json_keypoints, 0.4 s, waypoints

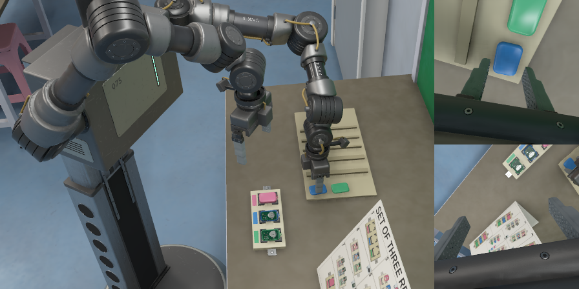R 457 9 421, 0 0 -100, 0 100 0, 110. L 497 276 44, -1 0 -100, 61 -79 0, 46. Camera 986 -834 1349, -44 59 -68, 85 52 -11
{"right": {"points": [457.2, 8.6, 541.1, 457.1, -56.5, 421.2, 457.1, 73.5, 421.1]}, "left": {"points": [498.0, 276.9, 163.5, 517.3, 250.4, 43.5, 477.3, 302.4, 43.5]}}

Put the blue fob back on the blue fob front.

{"right": {"points": [456.8, 8.1, 541.1, 456.7, -56.9, 421.1, 456.8, 73.1, 421.1]}, "left": {"points": [499.8, 279.0, 158.9, 520.0, 253.2, 38.9, 479.7, 305.0, 38.9]}}
